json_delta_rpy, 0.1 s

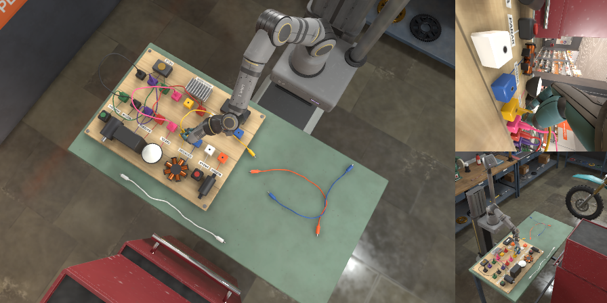R 576 -242 47, -5 -75 -66, 99 -14 9, 0, tips 12 33 104, 13 51 107, 5 38 53. Base. Camera 787 75 1159, -20 -12 -97, -53 85 0

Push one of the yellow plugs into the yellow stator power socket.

{"arm": {"position": {"x": -0.1, "y": -0.5, "z": -0.1}, "rotation": {"roll": 0.0, "pitch": 0.0, "yaw": 3.5}, "thumb": {"thumb_x": 0.0, "thumb_y": 2.0, "thumb_z": -2.0}, "index": {"index_x": 1.0, "index_y": -2.0, "index_z": -3.0}}}
